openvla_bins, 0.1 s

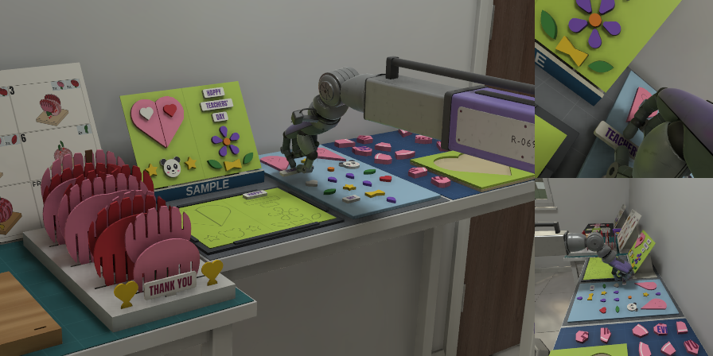R 62 -13 1824, -2 94 33, -52 -29 80, 0, tips 18 35 104, 18 62 104, 7 32 72, -8 29 65, -17 31 57. Base. Camera 601, 2 -95 -33

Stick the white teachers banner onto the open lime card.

120 132 114 127 127 129 0 128 128 128 128 128 128 128 128 128 128 128 128 128 128 128 128 128 128
